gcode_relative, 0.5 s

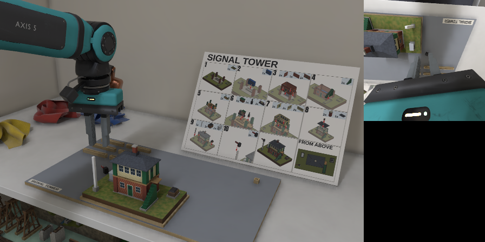R 589 -83 113, 0 -1 -100, -12 99 -1, 22. Camera -62 -475 450, 89 27 -36, 29 -96 2

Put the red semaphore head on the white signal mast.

G91 G1 X27.9 Y10.0 Z-44.9 A0.0 B0.0 C42.4 S21.7
